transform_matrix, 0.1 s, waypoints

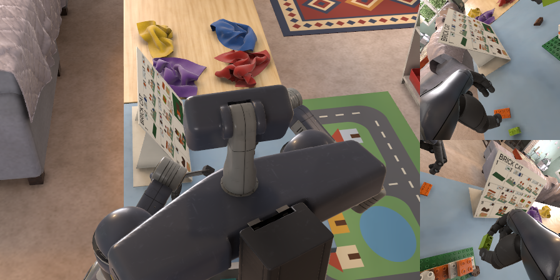R 463 -300 967, 0 0 -100, 87 49 0, 14, tips 17 28 124, 16 68 125, 6 45 63, -10 43 56, -22 42 51. L 432 -49 927, 0 0 -100, -95 33 0, 43, tips 15 -18 124, 24 -76 125, 6 -75 125, -10 -41 66, -21 -39 60. Base. Camera -592 418 2138, 65 -37 -66, -51 -86 -1
right matrix: -0.491 0.871 0.001 0.463 0.871 0.491 0.004 -0.300 0.003 0.003 -1.000 0.967; gripper: 0.014; thumb: 0.017 0.028 0.124; index: 0.016 0.068 0.125; middle: 0.006 0.045 0.063; ring: -0.010 0.043 0.056; little: -0.022 0.042 0.051
left matrix: -0.326 -0.945 -0.001 0.432 -0.945 0.326 -0.002 -0.049 0.002 0.000 -1.000 0.927; gripper: 0.043; thumb: 0.015 -0.018 0.124; index: 0.024 -0.076 0.125; middle: 0.006 -0.075 0.125; ring: -0.010 -0.041 0.066; little: -0.021 -0.039 0.060
base: 0.000 0.000 0.000

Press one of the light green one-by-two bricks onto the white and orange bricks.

right matrix: -0.601 0.799 -0.001 0.449 0.799 0.601 0.005 -0.303 0.004 0.002 -1.000 0.967; gripper: 0.000; thumb: 0.018 0.046 0.119; index: 0.018 0.050 0.119
left matrix: -0.335 -0.942 -0.003 0.433 -0.942 0.335 0.000 -0.050 0.001 0.003 -1.000 0.928; gripper: 0.044; thumb: 0.014 -0.016 0.124
